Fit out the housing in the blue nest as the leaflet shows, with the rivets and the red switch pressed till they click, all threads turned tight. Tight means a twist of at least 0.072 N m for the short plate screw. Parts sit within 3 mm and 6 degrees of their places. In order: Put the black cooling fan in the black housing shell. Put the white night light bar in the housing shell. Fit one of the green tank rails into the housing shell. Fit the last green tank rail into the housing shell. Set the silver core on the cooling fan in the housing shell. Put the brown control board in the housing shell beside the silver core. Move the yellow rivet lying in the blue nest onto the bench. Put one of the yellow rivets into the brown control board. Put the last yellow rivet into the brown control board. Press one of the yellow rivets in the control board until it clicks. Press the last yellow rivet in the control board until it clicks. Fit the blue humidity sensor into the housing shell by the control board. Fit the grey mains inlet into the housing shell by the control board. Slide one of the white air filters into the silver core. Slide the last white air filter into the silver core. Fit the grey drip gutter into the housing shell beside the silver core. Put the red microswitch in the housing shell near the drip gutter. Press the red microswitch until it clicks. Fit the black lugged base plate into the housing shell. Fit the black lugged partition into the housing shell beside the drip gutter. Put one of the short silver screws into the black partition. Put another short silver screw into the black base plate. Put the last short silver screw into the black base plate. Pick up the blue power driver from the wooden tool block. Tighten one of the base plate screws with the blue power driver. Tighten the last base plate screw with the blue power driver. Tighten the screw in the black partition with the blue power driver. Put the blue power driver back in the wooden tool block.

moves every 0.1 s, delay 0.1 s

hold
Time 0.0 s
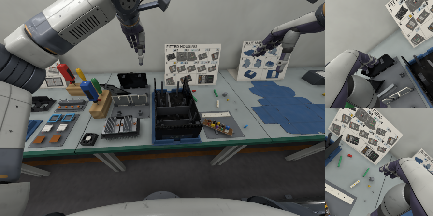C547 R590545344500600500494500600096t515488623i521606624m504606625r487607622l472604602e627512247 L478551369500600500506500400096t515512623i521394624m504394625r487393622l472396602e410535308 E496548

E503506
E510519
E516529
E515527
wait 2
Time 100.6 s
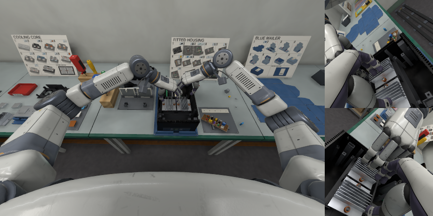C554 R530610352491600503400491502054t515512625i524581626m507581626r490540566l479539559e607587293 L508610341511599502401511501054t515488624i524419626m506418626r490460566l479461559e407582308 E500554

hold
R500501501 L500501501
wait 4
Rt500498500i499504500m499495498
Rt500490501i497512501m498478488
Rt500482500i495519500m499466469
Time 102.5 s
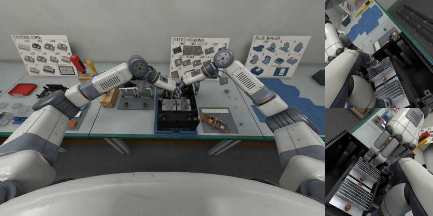C554 R530610351490599502400490499069t515490624i515604624m506543575r490540566l479539559e607587293 L507610341511599502401511502054t515488624i524419626m506418626r490460566l479461559e406582308 E500554

R535500487500483502500t500510500i500488500 L454490489
R540502486500480503500t500509499i500490499 L449489489500499501500
R541504486500479503500t500510500i500489500 L446490489499499502500
R542508486500479503500t500511500i500488500e512494490 L446489489499498502500
R542512486499480503500t500510500i500487500 L446489488
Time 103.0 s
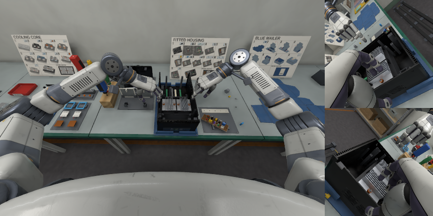C554 R550611345485599499407485467036t515513625i515583625m506543575r490540566l479539559e613586287 L482605335509600502400509499054t515488624i524419626m506418626r490460566l479461559e389579297 E500554

R542518485499479503500t500509500i500488500 L446489488499499502500e464483465
R541524485499479502500t500509500i500489500 L447489488499499502500
R541529486499479502500t500508500i500495500e505498495 L447488489499499502500
R541532486498479502500t500504500i500496500e506491499 L446489489499499502500
R539534487498481502500t500502499i500497499e507485500 L445489489499499502500
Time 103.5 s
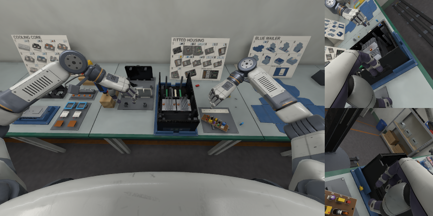C554 R568621338481598493423481440015t515525625i515567625m506543575r490540566l479539559e617585283 L458600330506600502400506497054t515488624i524419626m506418626r490460566l479461559e371571279 E500554

R533534489499484502500t501510497i502488497m500500498r500500498l500500499e504489502 L446489489499499502500
R522534493500490501500t500505499i500496499m500500499r499500500l501500500e499499502 L446489489499498502500
R508528497500495500500t501510498i501492498m500500498r500500498l500500498e496506502 L447489489
R501518499t500495502i499506502m500500501r500500501l500500501 L446489489499499502500
L446489489499499502500
